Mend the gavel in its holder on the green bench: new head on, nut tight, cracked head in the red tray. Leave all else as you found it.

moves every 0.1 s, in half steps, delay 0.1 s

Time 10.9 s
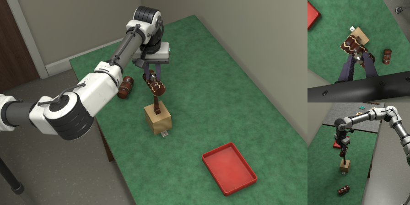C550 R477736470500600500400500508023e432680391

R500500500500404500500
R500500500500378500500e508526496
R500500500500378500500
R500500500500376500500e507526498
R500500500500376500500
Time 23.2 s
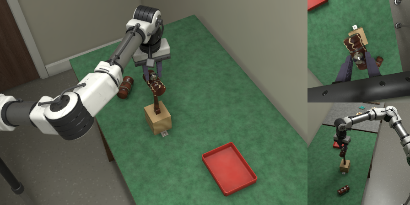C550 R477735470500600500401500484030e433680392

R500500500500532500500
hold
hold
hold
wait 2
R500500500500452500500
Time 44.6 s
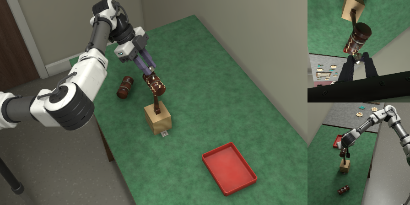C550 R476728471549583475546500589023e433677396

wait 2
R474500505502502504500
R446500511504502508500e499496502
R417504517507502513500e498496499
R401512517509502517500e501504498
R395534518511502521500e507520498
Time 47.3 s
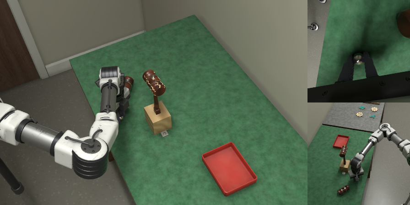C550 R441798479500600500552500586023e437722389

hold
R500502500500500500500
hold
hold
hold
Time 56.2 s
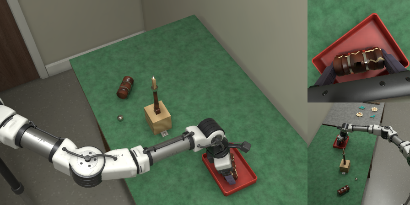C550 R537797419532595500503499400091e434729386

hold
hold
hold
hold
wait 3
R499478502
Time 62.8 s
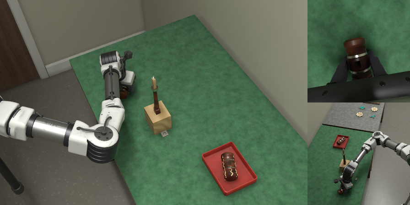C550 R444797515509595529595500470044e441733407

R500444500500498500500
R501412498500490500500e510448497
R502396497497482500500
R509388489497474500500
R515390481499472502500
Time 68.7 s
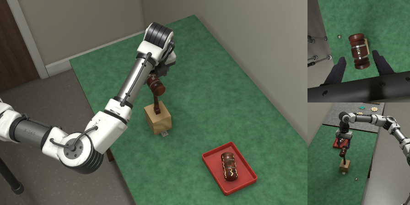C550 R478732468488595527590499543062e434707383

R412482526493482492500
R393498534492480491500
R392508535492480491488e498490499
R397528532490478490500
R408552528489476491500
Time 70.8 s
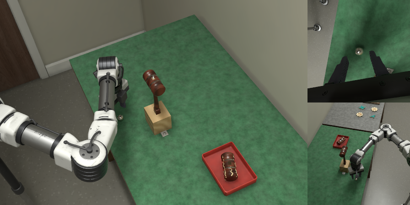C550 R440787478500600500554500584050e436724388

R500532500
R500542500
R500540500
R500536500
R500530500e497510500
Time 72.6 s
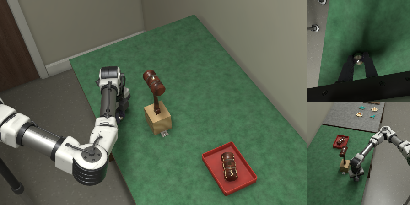C550 R440798478500600500554500584023e435729388

R500414500500480500500
R499398502500464500500e508438499
R499386502500454500500
R499386502499452502500
R500386500500450503500
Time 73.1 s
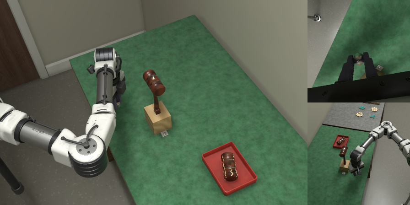C550 R440774478501600500532500595023e436718387

R504386501500448503500
R515388497500446500500e499442502
R529394495500444500500e494424501
R551404489500442500500e490422497
R569414485502442501500e487426497
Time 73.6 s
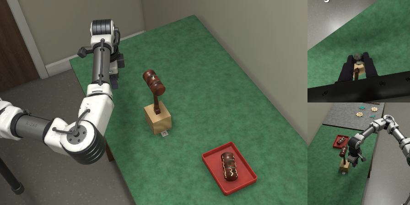C550 R445747478500600500485500599023e436703388

R585430482502444501500e489442501
R594442479500446500500e497466510
R600452478500448500500e503488512
R597462479501450498500e508496519
R579478483501460498500
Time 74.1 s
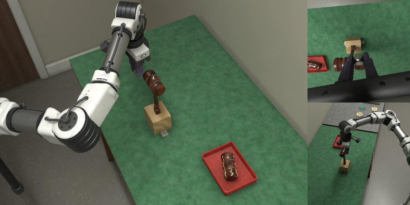C550 R467731473499600500442499581023e435691389

R558494487500472497500
R530502493498484499500
hold
hold
hold
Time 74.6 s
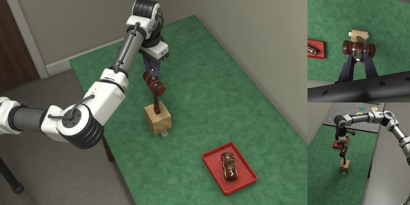C550 R477729470500600500428500570023e436692392

R500512500
R500522500
R500524500
R502518501
R502516501
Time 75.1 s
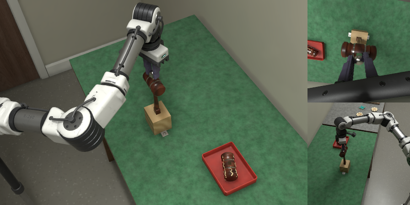C550 R477733470500600500428500570023e437694392

R500516500
hold
hold
R500504500
Re498496499
hold
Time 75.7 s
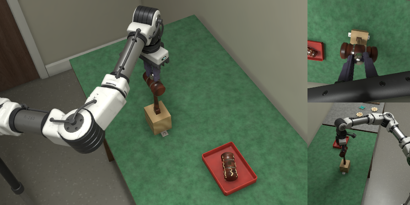C550 R477735470500600500428500570023e437695391

hold
hold
R500504500500548500500
R500504500500596500500e495486496
R500504500500622500500
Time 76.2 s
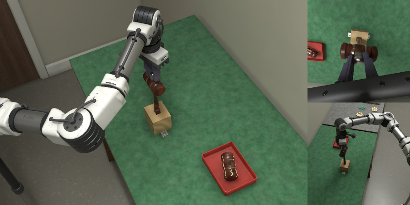C550 R477735470500600500436500576023e437694391

R500504500500624500500e494478498
R500504500500626500500
R500504500500626500500e493474500
R500504500500626500500
R500504500500624500500e491474498
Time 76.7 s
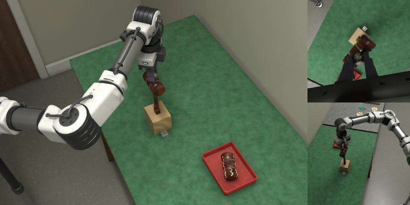C550 R477735470500600500536500593023e435689391

R500504500500624500500
R500504500500624500500e492472501
R501504498500626500500
R501504498500626500500e492470507
R501504498497624500500e497494500
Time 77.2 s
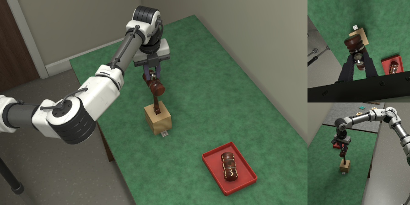C550 R477735470500600501599500513023e433683391

R500504500497624500500
R500504500499624502500
R500502500500624500500e502502501
R500502500500624500500
R500502500500624500500
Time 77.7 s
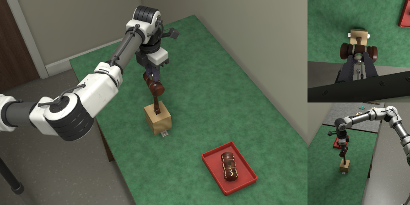C550 R477735470500600500559500419023e433681391

R500502500500624500500e502502501
R500502500499624502500
R500502500499624502500e503508500
R500502500500624500500
R500502500500622500500
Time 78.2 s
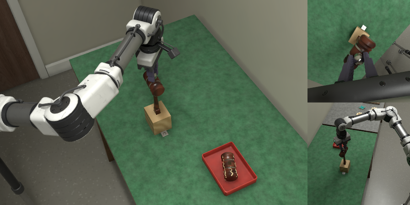C550 R477735470500600500456500410023e433681391

R500502500499622502500e502502501
R500502500499624502500
R500502500499616502510
R500502500500576500507
R500502500500532500500
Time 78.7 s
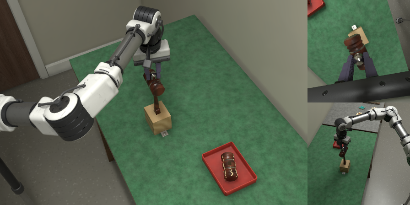C550 R477735470500600501400500494023e432680391

R500502500
hold
hold
hold
hold
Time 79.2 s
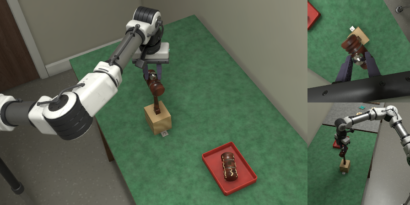C550 R477735470500600501400500508030e432679391

R500500500500452500500
R500500500500404500500
R500500500500378500500e510530497
R500500500500378500500
R500500500500376500500e507522500
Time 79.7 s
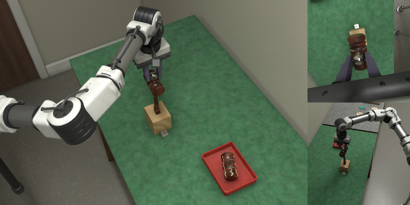C550 R477735470500600500415500447030e433684391

R500500500500376500500
R501500498500376500500e506520499
R500500500500378500500
R500500500500378500500e506520502
R500500500500376500500
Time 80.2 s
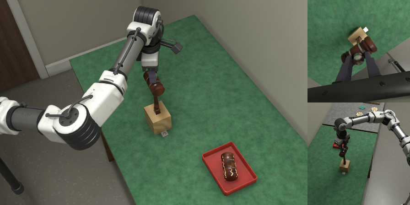C550 R477735470500600500505500400030e435690391

R501500498500376500500e506520502
R500500500500376500500e503506502
R499500502500376500500e497486500
R500500500500376500500e497488500
R498498499500378500500
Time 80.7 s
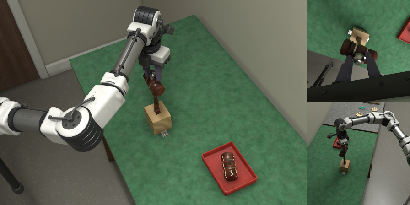C550 R477735470500600500591500458030e436693391

R500498500500378500500e503514500
R500500500500376500500e497492498
R500500500500376500500e497486500
R500500500500376500500
R500500500500376500500e503514500
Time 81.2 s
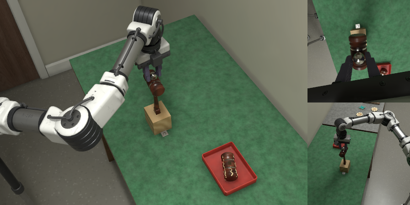C550 R477735470500600500581500559030e436692391

R500500500500378500500e497492498
R500498500500378500500e496484499
R500498500500376500500e500500500
R500500500502376501500
R500500500502376501500e504518501
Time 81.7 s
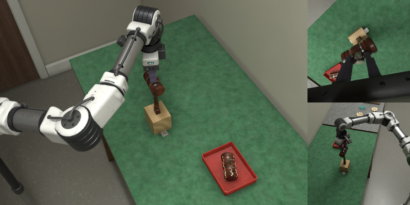C550 R477735470500600500486500599030e436692391

R500500500500384500470
R500500500500424500500
R500500500500468500500
hold
hold
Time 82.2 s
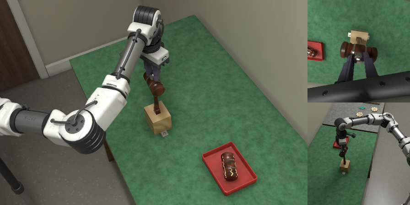C550 R477735470500600500428500570023e437696391

hold
R500500500500548500500e497488498
R500500500500596500500
R500500500500622500500e494476498
R500500500498624499500
R500500500498624499500e494478498
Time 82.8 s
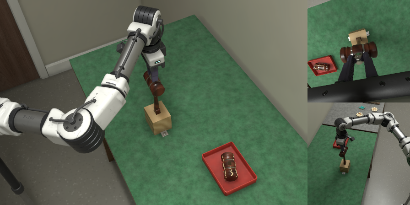C550 R477735470500600500473500596023e436694391

R500500500498624499500
R500500500500624500500e494476501
R501500498500624500500
R501500498500624500500e492472501
R500500500499624502500
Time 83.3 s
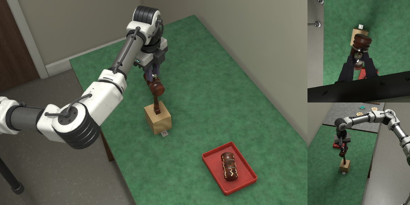C550 R477735470500600501572499570023e435688391

R500500500499624502500e492470504
R500500500499622502500
R498500499499622502500e490468503
R498500499500624500500e496486502
R498500499500624500500
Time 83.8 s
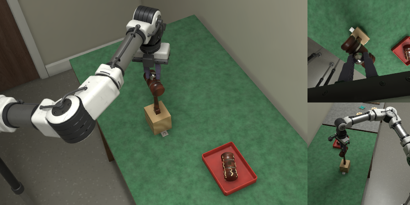C550 R478735470500600500596500471023e433682391

R500500500500624500500
R500500500499624502500e505508504
R500500500499624502500
R500500500500622500500
R500500500498622499500e500500500
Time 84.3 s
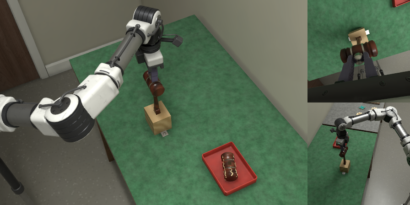C550 R477735470500600500519500402023e433682391

R500500500498624499500
R500500500500624500500e503506500
R500500500500624500500
R500500500500624500500
R499500502500624500500
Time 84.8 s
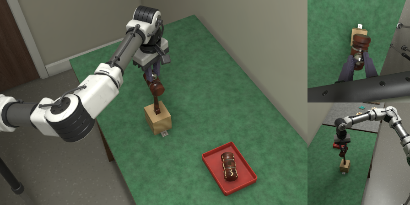C550 R477735470500600500423500436023e433681391

R500500500500616500510
R500500500500576500507
hold
hold
hold
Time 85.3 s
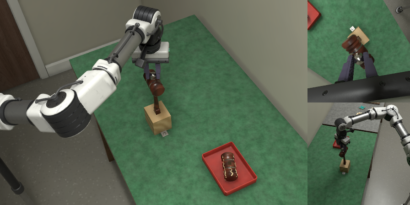C550 R477735470500600500400500508027e431677392

hold
hold
hold
R500500500500452500500e503508500
R500500500500406500500
R500502500500380500500e511530496
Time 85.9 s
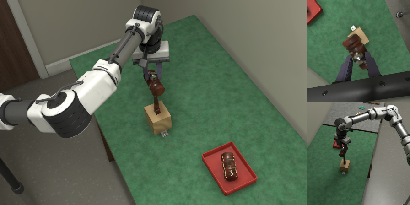C550 R477735470500600500401500487030e431678392

R500500500500378500500
R500500500500376500500e510530497
R500500500500376500500
R500500500500376500500e507524500
R500500500500376500500
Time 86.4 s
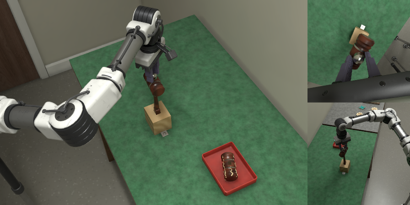C550 R477735470500600500463500407030e434686391

R500500500500376500500e508520503
R500502500499376502500
R500500500500378500500e506516502
R500500500500378500500
R501500498500376500500e504516501
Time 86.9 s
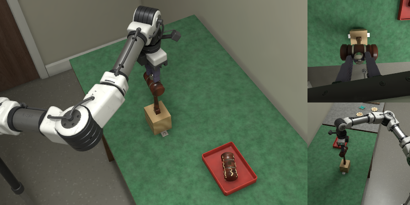C550 R477735470500600500564500423030e436692391

R500502500500376500500e497494498
R500500500500376500500e496484499
R498498499500376500500
R500500500500376500500e503514500
R500502500500378500500e500500500
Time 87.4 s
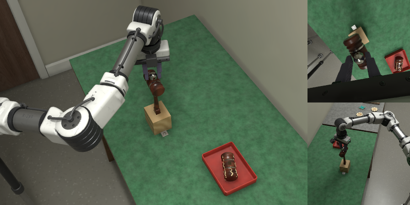C550 R477735470500600500598500521030e436693391

R500500500500378500500e497486500
R500498500500376500500e498496499
R500500500500376500500
R500500500500376500500e500500500
R500500500500378500500e497486500
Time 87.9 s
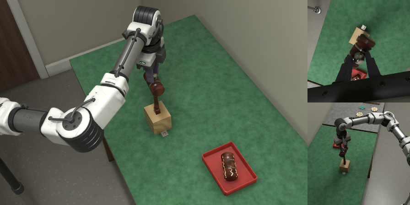C550 R477735470500600500529500596030e436693391

R500498500500378500500e497492498
R500500500502376501500e503512500
R500502500502384501470
R500502500500424500500
R500500500500468500500
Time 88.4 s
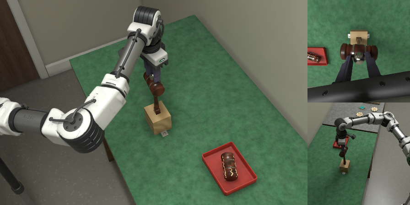C550 R477735470500600500433500574030e436694391

hold
hold
hold
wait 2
R499500502500548500500e497486500
R499500502500596500500
